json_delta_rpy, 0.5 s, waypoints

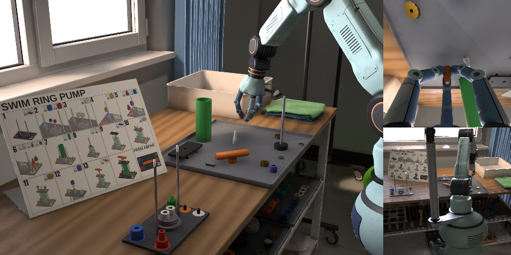R 411 -342 93, 19 -3 -98, 64 76 10, 13, tips 0 -15 146, 13 7 146, -12 6 146. Base. Camera 119 1156 565, 30 -90 -32, -95 -31 0

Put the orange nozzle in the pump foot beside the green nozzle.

{"arm": {"position": {"x": 39.4, "y": 196.3, "z": 15.1}, "rotation": {"roll": 0.6, "pitch": 0.6, "yaw": 17.6}, "grip": 0.00, "thumb": {"thumb_x": 0.0, "thumb_y": 9.1, "thumb_z": -4.2}, "index": {"index_x": -12.5, "index_y": -7.3, "index_z": -7.3}, "middle": {"middle_x": 12.0, "middle_y": -5.0, "middle_z": -6.0}}, "base": {"forward": 0.0, "left": -0.1, "turn_left": 0.0}}
